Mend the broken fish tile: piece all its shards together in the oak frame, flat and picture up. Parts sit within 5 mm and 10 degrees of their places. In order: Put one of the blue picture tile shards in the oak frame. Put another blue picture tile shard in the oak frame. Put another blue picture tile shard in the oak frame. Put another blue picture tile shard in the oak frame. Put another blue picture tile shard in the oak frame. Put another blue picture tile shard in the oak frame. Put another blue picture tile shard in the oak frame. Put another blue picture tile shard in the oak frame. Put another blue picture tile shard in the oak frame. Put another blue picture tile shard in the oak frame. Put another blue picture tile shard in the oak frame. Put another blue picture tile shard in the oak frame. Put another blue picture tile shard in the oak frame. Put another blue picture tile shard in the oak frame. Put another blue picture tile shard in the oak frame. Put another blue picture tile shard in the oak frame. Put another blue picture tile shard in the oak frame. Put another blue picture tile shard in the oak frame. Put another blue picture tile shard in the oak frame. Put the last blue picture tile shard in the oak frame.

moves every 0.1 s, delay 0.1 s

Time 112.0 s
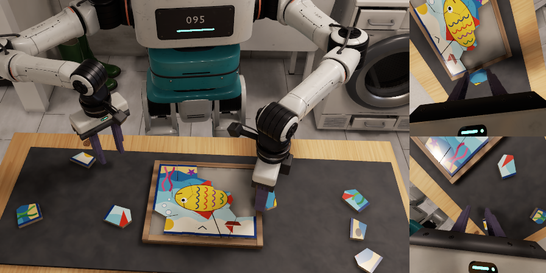C550 R439713417500600499424500435044e375660453 L535711383500600500539500592051e583647440

R470505506501483500500 L485500513501535500500
R474507505500485501500 L485501512501535500500
R481508504500489501500 L486500512500535500500
R488507503500493500500 L486500512500535501500
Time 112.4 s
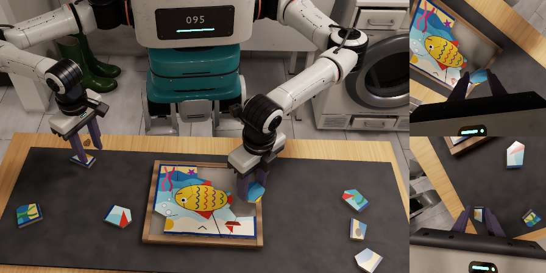C550 R425715420500600500444500417044e367661465 L528711388500600500581500558051e583647440

R493505501500496500500 L486500512500535501500
R497503500 L486500512501536500500
R499501500 L485501512500536500500
L485502512500535500500
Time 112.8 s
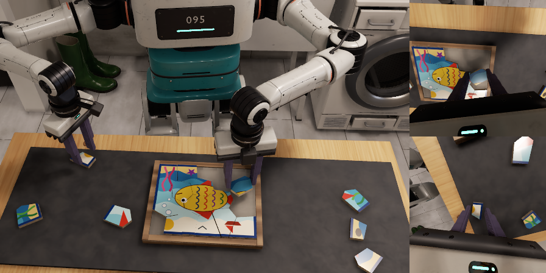C550 R422717420500600500451500413044e365661468 L522711394500600500600500507051e582648440

L488504511500531500500e495498498
L490506509500526500500e497499499
L492507506500519500500e498504499
L495506504500512500500
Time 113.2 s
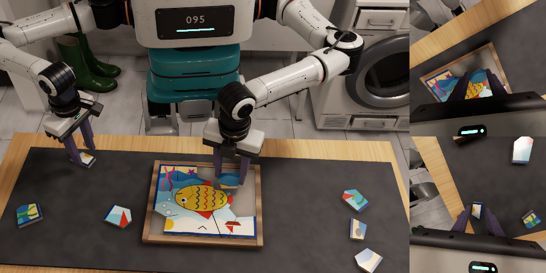C550 R422717421500600500450500413044e365661468 L517713399500600500591500459051e580648439

L497504503500507500500
L499502501500503500500
L500501500500501500500
L500500500
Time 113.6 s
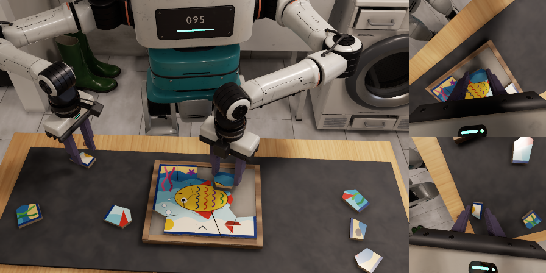C550 R422717421500600500450500413044e365661468 L515715400500600500585500448051e579650439

hold
hold
R500507500 L500504500
R500513500 L499509500
R500514500 L498509500
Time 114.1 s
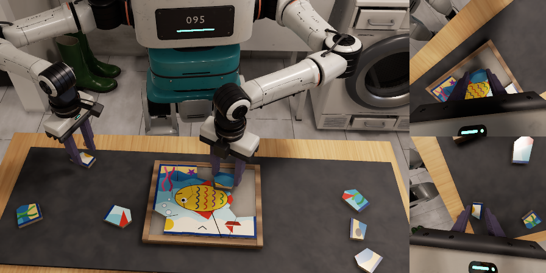C550 R422718420500600500450500413044e365662468 L515716400500600500585500448051e580650439

R500511500 L498505499
R500507500 L499504499
R500504500500499500482 L500503499500500500510
L500502500500500500504
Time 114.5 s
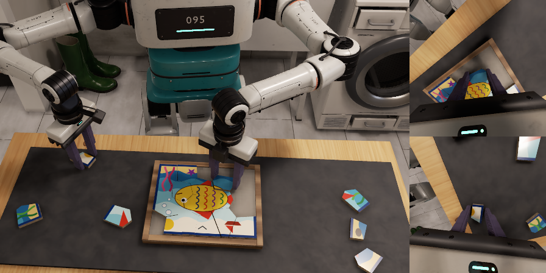C550 R422723420500600500450500413044e365663469 L514719400500600500585500448051e579652438

R500500500500500500500
L500500500
hold
hold
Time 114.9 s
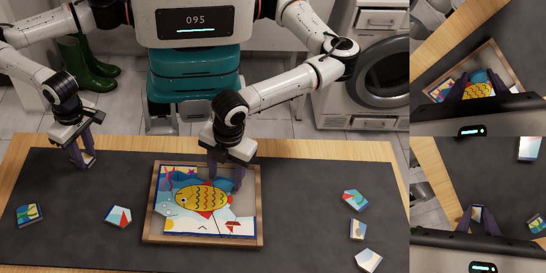C550 R422723421500600500451500413033e365663469 L514719400500600500585500448056e579652438

R500498500 L500499500
R500491500500500500490 L500495500
R501482499 L501490500
R505477496500503500500e503490492 L503486501500496500500
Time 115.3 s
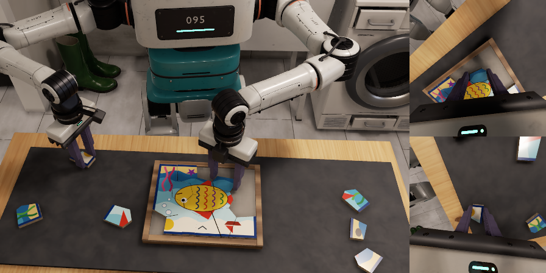C550 R422722420500600500451500413033e365663469 L514718400500600500585500448055e579652438

R509476491500506500500e508491485 L507485503500490500500
R516482484500511500500 L514488505500483500500
R523490477500515500500 L520493506500476500500
R528495471500518500500 L524497507500470500500
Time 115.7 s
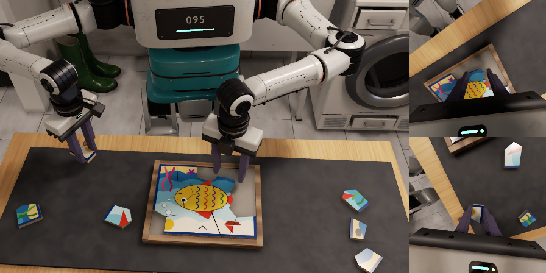C550 R426712416500600500442500418033e368660462 L518712401500600500592500461055e582649440

R531498468500520500500 L526499508501468500500
R532500467499521500500 L527500509501467500500
R532500467499521500500 L527500509500466500500
R532500467499521500500 L526500509500466500500
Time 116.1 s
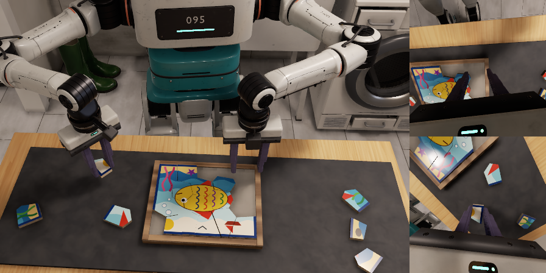C550 R439711402500600501421500439033e381660446 L529712404500600500600500509055e592648445

R532500467499521500500 L526500509500467500500e522496516
R531500467499521500500 L527500509501467500500
R531500467499521500500 L527500509501466500500
R532502467498521500500 L527500508500466500500
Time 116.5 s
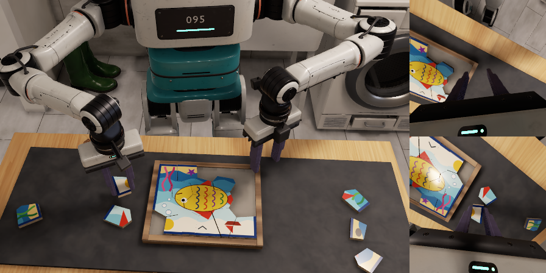C550 R453711388500600501405500468033e397659434 L541711408500600500582500557055e603647452

R531503467498520500500 L526500508500468500500
R527504470499518500500 L524500508501471500500
R523505475499515500500 L520500507501475500500
R517506481498511500500 L514500505500482499500
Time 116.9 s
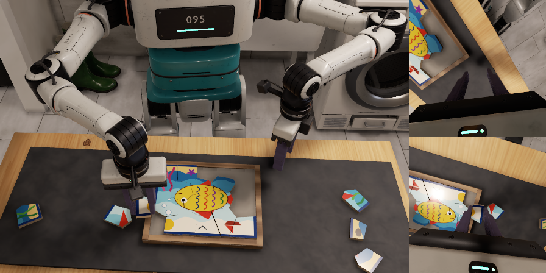C550 R467712374500600502400500498033e416657427 L553711412499600500544500590055e611648459

R511506487498508500500 L509500503500488499500
R505505493 L505500502500494500500
R502503497500501500500 L502501501500498500500
R501501499500501500500 L500500500500499500500
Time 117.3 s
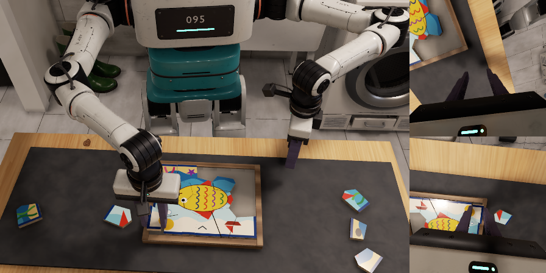C550 R472714368500600500401500511033e425657425 L557711413500600500525500597055e614648463

L500500500
hold
hold
R499505500500499500500
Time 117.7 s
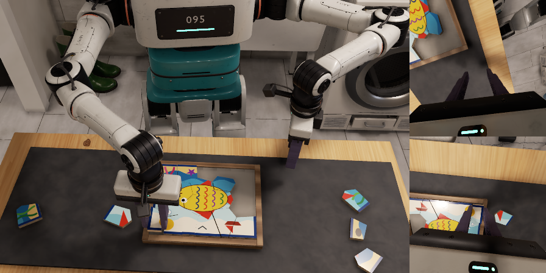C550 R472715368500600500401500512033e426657425 L558712413500600500524500597055e614648463

R499509500
R501507500
R502503500
R502501501
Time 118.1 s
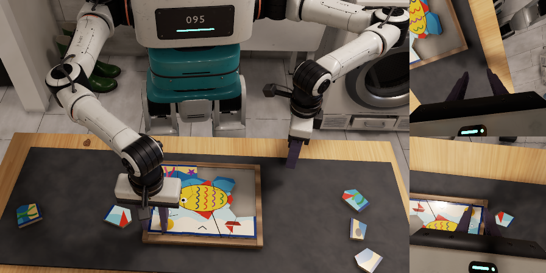C550 R473717368500600500401500511033e425659425 L558712413500600500524500597055e614648463

R501501501500500500510
R500501500500500500505
hold
hold
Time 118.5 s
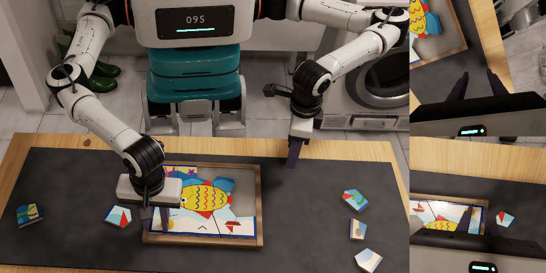C550 R473718368500600500401500511040e425659425 L558712413500600500524500597055e614648463

hold
hold
R500499500 L502500500
R500495500 L513500500
R500490500 L526500501e511500515
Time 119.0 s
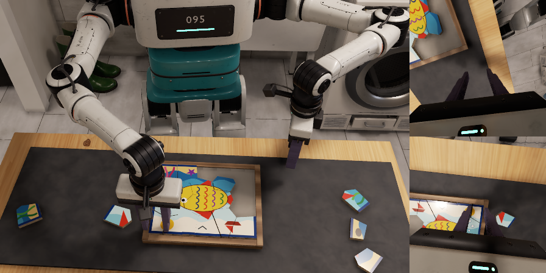C550 R473718368500600500401500511038e425659425 L558712413500600500524500597055e614648463

R501487500 L541500501e516502523
R501487500 L553500501e518504528
R500491500 L558500502e518504531
R500495500 L559500502
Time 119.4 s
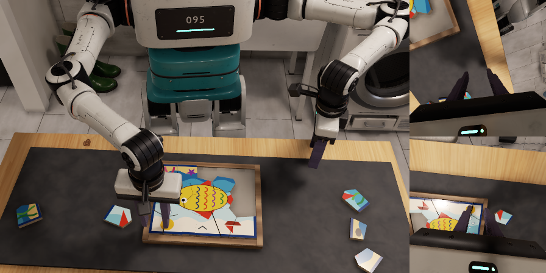C550 R473713368500600500401500511038e426657425 L575712413500600500524500597055e621649473

L558500502
R500500500 L558500501
L558500501
L557500502
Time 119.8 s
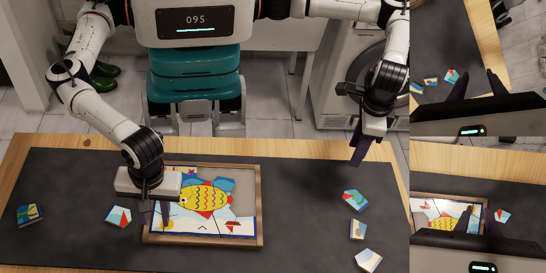C550 R473711368500600500401500511038e426656425 L601712414499600500524501597055e627652484

L551500501
L543500501
L531500501
L520500500
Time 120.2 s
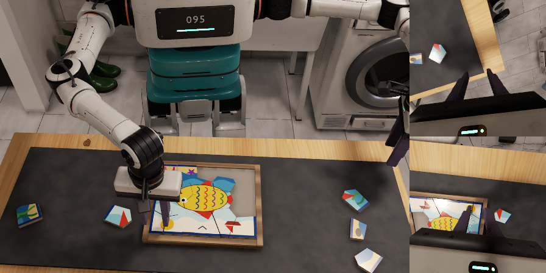C550 R473712368500600500401500511038e426656425 L624712414499600500524500597055e629653489

L511500500
L505500500
hold
hold
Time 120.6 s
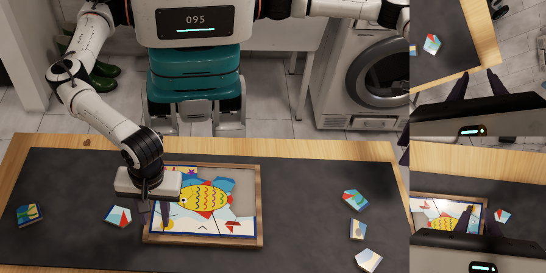C550 R473712368500600500401500511038e426656425 L630712414500600500524500597055e629653489

hold
B500500496
B500500485
B500500470
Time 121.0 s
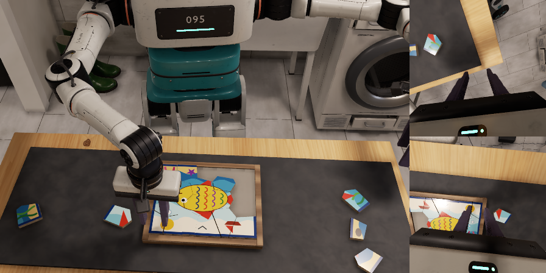C550 R472712368500600500401500512038e426656426 L630712413500600500525500597055e629653489

R498500500 L499499498 B500500455
L498499498 B500500444
R498500500 B500500436
B500500433
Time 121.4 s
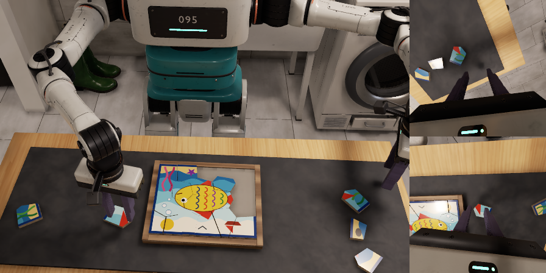C550 R449712373500600500404500527038e414656435 L612711393500600500539500592055e623653471

L500500500 B500500434
B500500439
B500500447
B500500458
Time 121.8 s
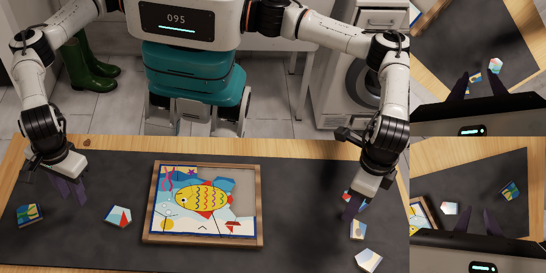C550 R420712385500600500411500545038e398656453 L584711373500600500557500582055e611653445

R501500500 B500500473
L502500501 B500500489
R502500499 L503501501
hold
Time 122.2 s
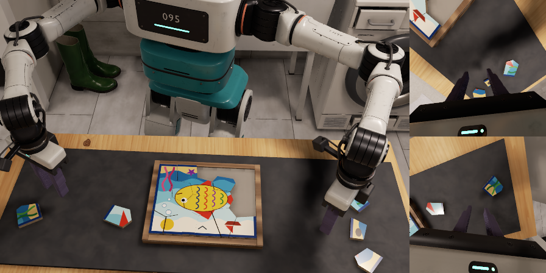C550 R411712390500600500414500551038e393656462 L574711367500600500562500578055e603653435

hold
hold
hold
hold
L512503489500500500505
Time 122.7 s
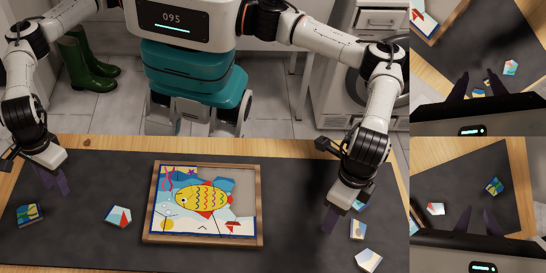C550 R412712390500600500414500551038e393656462 L575712367500600500562500578055e604653436

L525506476
L534509468
L537510465
L530508472500499499500
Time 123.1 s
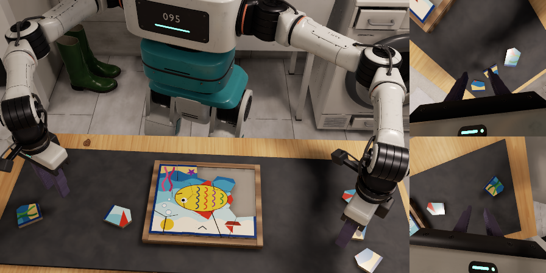C550 R412712390500600500414500551038e393656462 L584714358499600500562500578060e599654431

L520506481
L512504489499500499500
L506502494
hold
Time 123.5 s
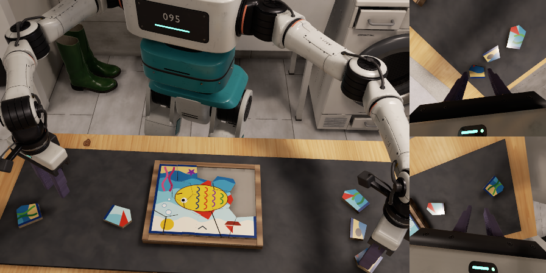C550 R412712390500600500414500551038e393656462 L594717349499600501562500579060e590654423

L501500499
hold
hold
L498510499
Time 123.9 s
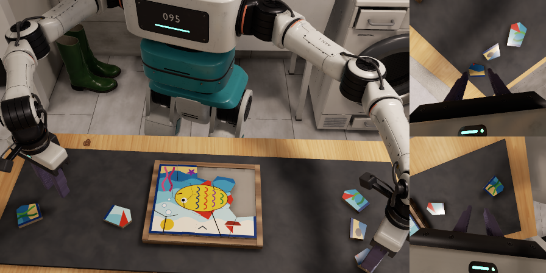C550 R412712390500600500414500551038e393656462 L594717348500600500562500579060e589654423

L497519498
L497516498
L499508500500500500482
hold
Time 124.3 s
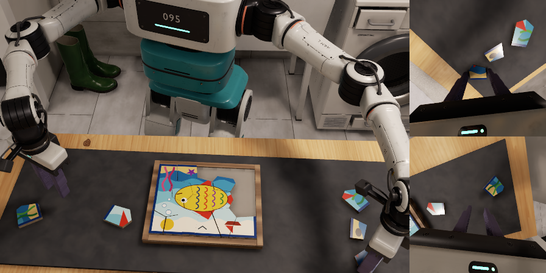C550 R412712390500600500414500551038e393656462 L594723348500600500562500579060e589656423

hold
hold
hold
hold
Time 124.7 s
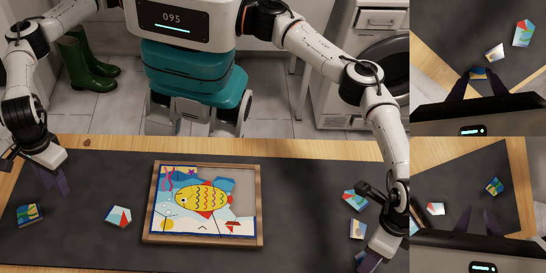C550 R412712390500600500414500551038e393656462 L594723348500600500562500579050e589657423

L500499499
L500491500
L498482501500500500490
L493477504500496500500
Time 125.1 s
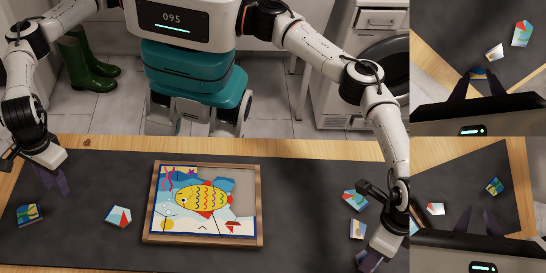C550 R412712390500600500414500551038e393656462 L593721348500600500562500579049e589656423

L486476509500490500500
L475481517500481500500
L464489524500474500500
L457495529501469501500
